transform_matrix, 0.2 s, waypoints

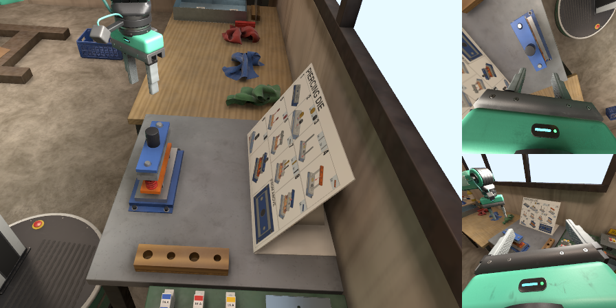R 450 -311 412, 77 62 -15, 63 -77 11, 110. L 543 94 281, 0 0 -100, -86 51 0, 55. Camera 785 -515 671, -4 72 -69, 99 11 5
right matrix: 0.046 0.634 0.772 0.450 0.181 -0.765 0.618 -0.311 0.983 0.111 -0.149 0.412; gripper: 0.110
left matrix: -0.513 -0.858 -0.001 0.543 -0.858 0.513 -0.002 0.094 0.003 0.000 -1.000 0.281; gripper: 0.055

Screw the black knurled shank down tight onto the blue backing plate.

right matrix: 0.045 0.634 0.772 0.451 0.181 -0.765 0.618 -0.312 0.982 0.112 -0.150 0.411
left matrix: -0.513 -0.858 -0.004 0.542 -0.858 0.513 0.001 0.096 0.001 0.004 -1.000 0.284
